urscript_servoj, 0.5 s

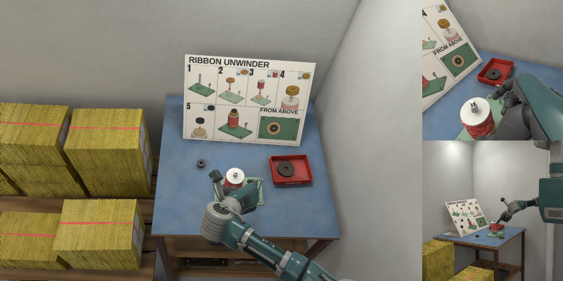R joints 55 70 -73 127 16 -86 151, 532 -298 932, 65 16 -74, 25 -97 1, 43, tips 15 6 124, 15 86 125, 6 43 71, -10 41 62, -21 40 56. Torso joints 682. Base. Camera 86 -192 1821, 56 -2 -83, 1 -100 4
servoj([0.9544, 1.2270, -1.2794, 2.2109, 0.2834, -1.5038, 2.6396])
rq_move(140)
set_thumb([0.015, 0.006, 0.124])
set_index([0.015, 0.086, 0.125])
set_middle([0.006, 0.043, 0.071])
set_ring([-0.010, 0.041, 0.062])
set_little([-0.021, 0.040, 0.056])
set_torso([0.682])
set_base([0.000, 0.000, 0.0000])

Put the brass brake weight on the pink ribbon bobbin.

servoj([0.7861, 1.1995, -1.3942, 2.4056, 0.0747, -1.6822, 2.8249])
rq_move(139)
set_thumb([0.015, 0.007, 0.124])
set_index([0.015, 0.087, 0.125])
set_middle([0.006, 0.044, 0.074])
set_ring([-0.010, 0.041, 0.065])
set_little([-0.021, 0.040, 0.058])
